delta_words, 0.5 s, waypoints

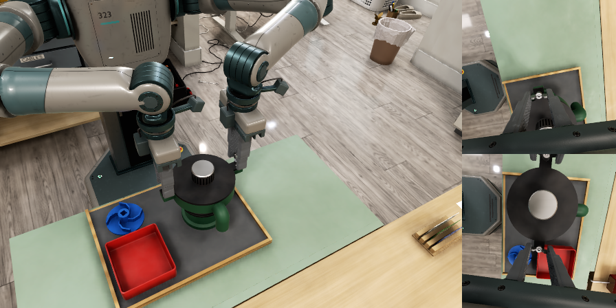R -117 607 487, 0 100 0, 42 0 -91, 35. L 45 608 578, 0 100 0, 44 0 -90, 35. Base. Camera 781, 4 72 70, 100 -5 0

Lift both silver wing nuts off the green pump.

R left 7 up 27 away 10 close 9 L right 10 up 28 away 5 close 9 B500500500
